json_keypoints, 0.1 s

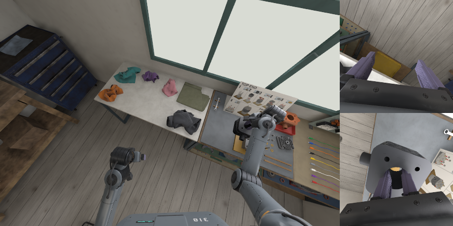R 424 -518 285, -1 0 -100, 100 9 -1, 26. L 250 201 289, 0 0 -100, 0 100 0, 94. Base. Head -2 66. Camera 219 -1 1008, 40 -1 -92, -3 -100 0
{"right": {"points": [425.1, -518.9, 405.3, 401.1, -520.5, 285.5, 447.2, -516.5, 285.1]}, "left": {"points": [249.9, 201.4, 408.6, 249.8, 258.4, 288.6, 249.8, 144.4, 288.6]}, "base": [0.0, 0.0, 0.000], "head": [-0.027, 1.156]}

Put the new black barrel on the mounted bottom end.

{"right": {"points": [401.2, -555.6, 440.4, 374.0, -557.8, 320.4, 428.7, -552.6, 320.5]}, "left": {"points": [250.6, 200.3, 408.4, 250.6, 257.3, 288.4, 250.6, 143.3, 288.4]}, "base": [0.1, -0.1, -0.001]}
